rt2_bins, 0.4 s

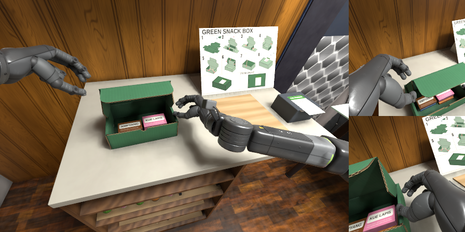R 549 -151 89, 52 66 -54, 85 -48 22, 27, tips 21 27 124, 24 69 125, 6 69 125, -10 40 66, -22 39 59. L 521 108 242, 16 -57 -81, -98 2 -21, 36, tips 15 -22 124, 23 -73 125, 6 -72 126, -10 -40 66, -21 -39 59. Base. Head -14 34. Camera 160 -22 447, 70 -20 -69, -24 -97 4

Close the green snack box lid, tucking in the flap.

0 128 128 128 128 128 128 169 124 125 128 128 128 128 128 128 128 128 128 128 128 128 128 137 73 133 168 151 114 160 128 128 128 128 128 128 128 128 128 128 128 128 128 128 128 128 128 128 128 128
